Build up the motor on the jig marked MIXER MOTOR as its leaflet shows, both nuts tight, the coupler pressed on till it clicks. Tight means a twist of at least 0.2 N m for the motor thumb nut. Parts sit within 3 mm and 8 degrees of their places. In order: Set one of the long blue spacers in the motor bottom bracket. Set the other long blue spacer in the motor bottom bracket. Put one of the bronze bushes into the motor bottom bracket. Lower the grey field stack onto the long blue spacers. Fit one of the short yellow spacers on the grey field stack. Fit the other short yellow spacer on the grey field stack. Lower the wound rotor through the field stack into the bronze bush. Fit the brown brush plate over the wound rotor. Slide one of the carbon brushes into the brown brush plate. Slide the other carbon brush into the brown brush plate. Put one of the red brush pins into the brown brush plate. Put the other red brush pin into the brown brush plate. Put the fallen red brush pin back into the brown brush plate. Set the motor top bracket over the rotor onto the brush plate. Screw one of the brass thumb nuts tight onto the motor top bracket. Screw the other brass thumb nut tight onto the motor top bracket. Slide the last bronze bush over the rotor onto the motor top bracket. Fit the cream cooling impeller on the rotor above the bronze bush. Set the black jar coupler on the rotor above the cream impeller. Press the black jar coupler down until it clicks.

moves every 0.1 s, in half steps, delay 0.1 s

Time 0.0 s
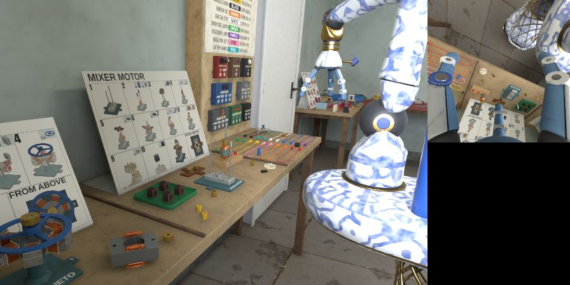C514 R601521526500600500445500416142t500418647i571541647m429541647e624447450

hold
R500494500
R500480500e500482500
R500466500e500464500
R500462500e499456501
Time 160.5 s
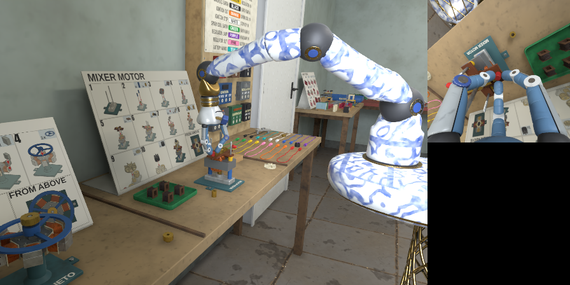C514 R501568497508600502400508501013t500484645i513507646m488506646e564482457

Rt500500501m497502500
hold
Rt500499500m499501500
hold
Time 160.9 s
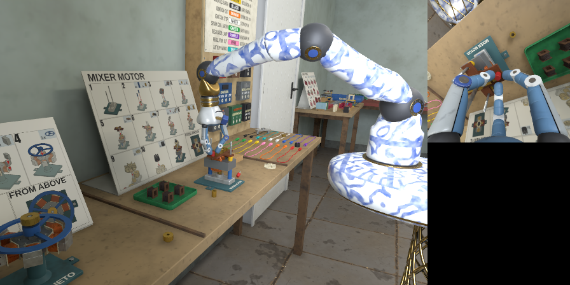C514 R501568497508600502400508501017t500484647i514508646m485508647e564482457

hold
hold
hold
hold
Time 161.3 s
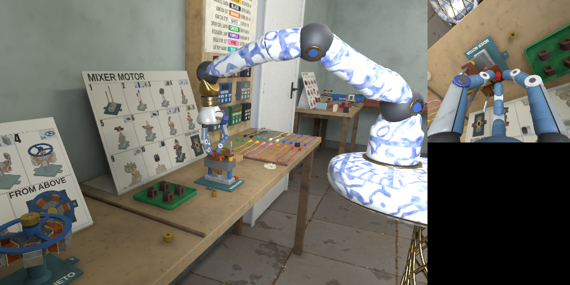C514 R501568497508600502400508501018t500483646i514508646m485509647e564482457

hold
hold
hold
R501488502
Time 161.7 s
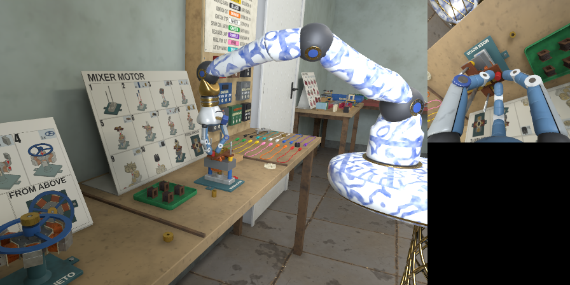C514 R501568497508600502400508501018t500483646i514508646m485509647e564482457

R501474502
R500464500
R502464499499500498500
R502476499
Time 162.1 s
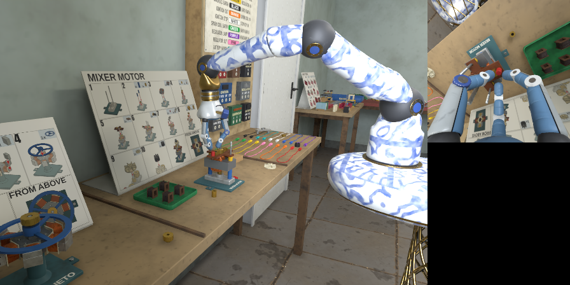C514 R501562497508600502400508501018t500483646i514508646m485509647e565480458

hold
hold
hold
R501472502t500504500i496498500m505497500
R505444506501498502500
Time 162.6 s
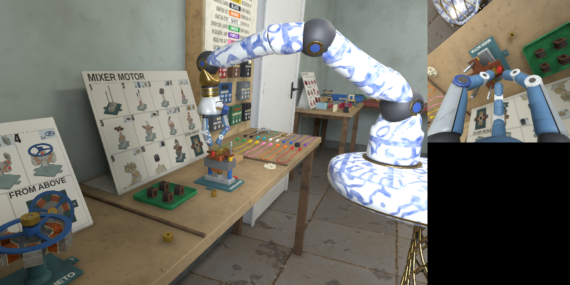C514 R501560497509600501400509501018t500483646i514508646m485509647e566479458

R525432518504494505500t500504500e531458490
R544436532507490512500t500504500i496498500m504498499
R561458543512480521500t500501499i498499499m503498498
R573480552518472529500t500505498i494497497m507496496
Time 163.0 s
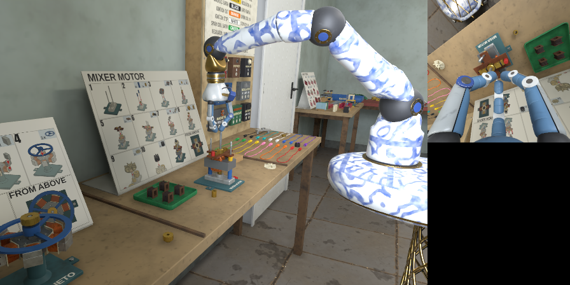C514 R506548500504600504400504497008t500487646i510506646m490506647e573470457

R581496555519470533500t500499500i499500500m501500500
R581504555518468535500t500503500i497498499m503498499
R578518555516468536500t500505498i494496497m506497497
R570530549513470536500t500507497i491495495m509495495
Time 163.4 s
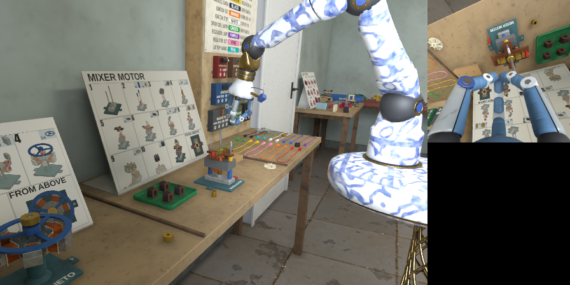C514 R521546512478596515405482475003t500489646i508505646m493504645e594451458

R549532532511476527500t500499501i501501501m499501501
R525532518507484518500t500501500i498500500m501500500e526488548
R509536508504486515500t500499502i501501502m498502502e507498541
R508536507504486515500t500502499i498499499m502499499e502500547
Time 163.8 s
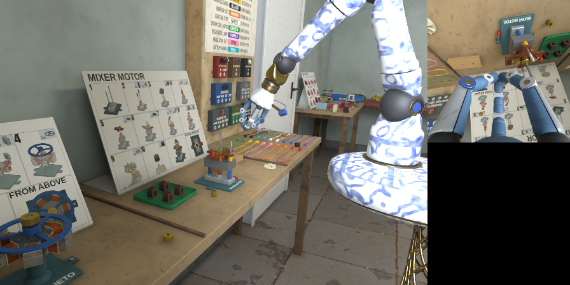C514 R531552519456588516416466457001t500490646i507504646m493504646e608443471

R512536508504486515500t500500501i501501501m499501501e501502548
R510544502500488513500e478512533
R500556497500490513500e442524501
R493560498501490514500e402544456
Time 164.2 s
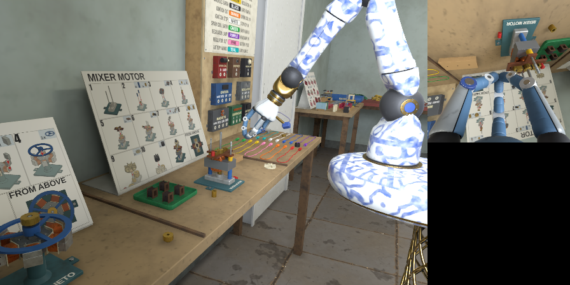C514 R533560519446583513425458449002t500491647i508505647m492505646e607445480

R489566499503492510500e377570427
R485576497504496505500e374590424
R477584498e382606434
R472584500e398616438
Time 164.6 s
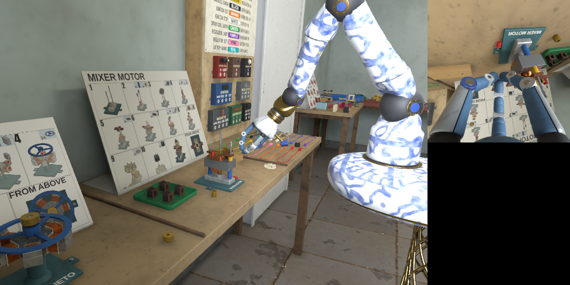C514 R531575519440579511430454445003t500491647i508505647m492505647e583458469

R470568501e426604450
R473548501e451580462
R483528501e474548477
hold
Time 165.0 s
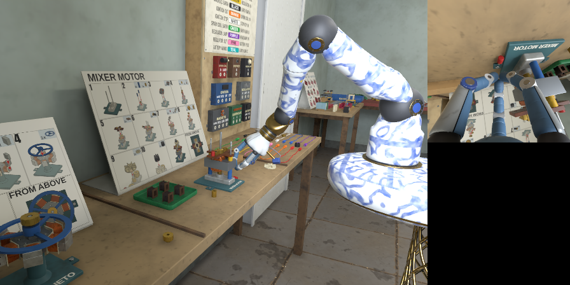C514 R525590519440579511430455445003t500491647i508505647m492505647e566479459

hold
hold
hold
hold
hold
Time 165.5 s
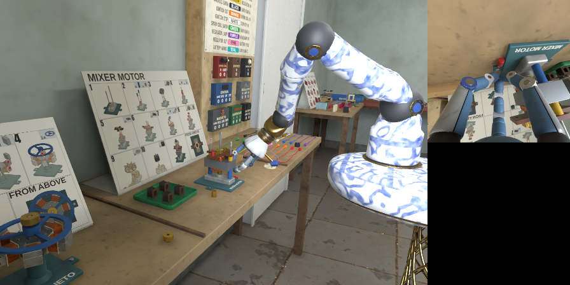C514 R524591519440579511430454445003t500491647i508505647m492505647e565481457

R493508501e493514495
R487514500e488526492
R486518501e486532489
R488518502e487532487
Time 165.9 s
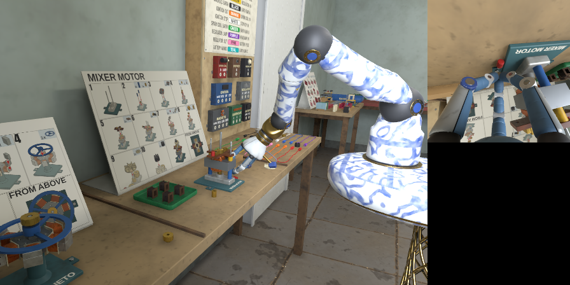C514 R522593519440579511430454445003t500491647i508505647m492505647e564484456

R488514502e490530488
R493510501e491526486
R499504498e495520484
R507500497e497516484
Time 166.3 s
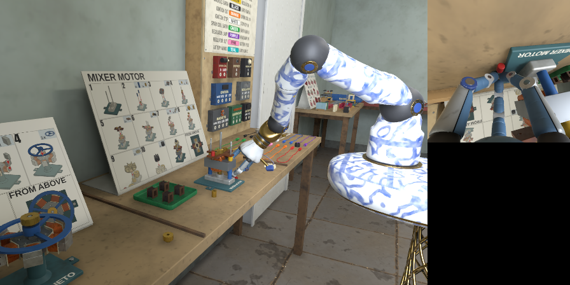C514 R521596520440579511430454445003t500491647i508505647m492505647e561490454

R516500495e499516483
R521500494e501516479
R525500490e501522476
R527500489e500530469
